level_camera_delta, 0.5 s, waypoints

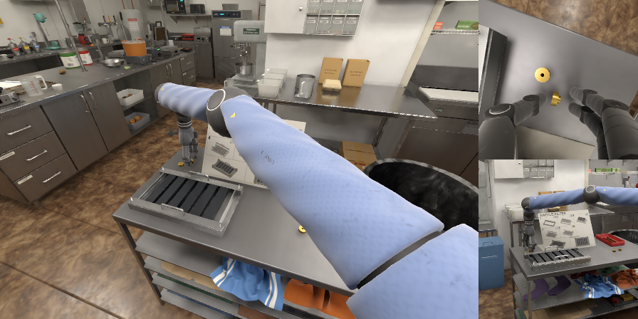R -243 606 854, 0 100 1, 6 -1 100, 40, tips 0 -32 177, 15 30 178, -15 30 178. Head -9 35. Camera 634, 0 58 81, 100 0 0

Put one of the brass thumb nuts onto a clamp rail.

R502496506500512500501t500500500i500500500m500500500
